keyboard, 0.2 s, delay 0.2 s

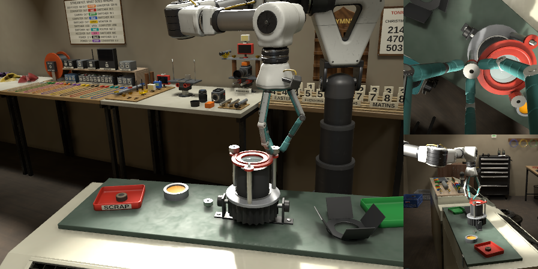R 158 325 845, 1 100 0, -99 1 15, 23, tips 0 -18 199, 16 10 199, -16 9 199. Base. Camera 1364, -2 32 95, 100 5 0

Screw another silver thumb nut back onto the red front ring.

> q24 z7 thumb 0 -1 0 index 1 1 0 middle -1 1 0
